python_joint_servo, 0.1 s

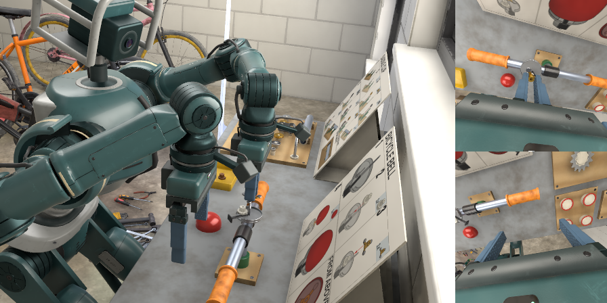R joints 144 71 -112 106 -65 113 -143, 355 -369 184, 0 0 -100, 0 -100 0, 110. L joints 120 -13 -96 61 -59 93 -107, 412 -143 145, 0 -1 -100, -1 -100 1, 12. Torso joints 251. Base. Camera 537 -1032 656, -18 88 -43, 97 23 6
right.servo_j([2.511, 1.243, -1.961, 1.849, -1.138, 1.974, -2.501])
right.gripper.move(0.110)
left.servo_j([2.091, -0.227, -1.668, 1.058, -1.026, 1.628, -1.876])
left.gripper.move(0.012)
torso.move(0.251)
base.move(0.000, 0.000, 0.000)

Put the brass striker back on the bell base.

left.servo_j([2.086, -0.226, -1.670, 1.064, -1.029, 1.623, -1.873])
left.gripper.move(0.000)
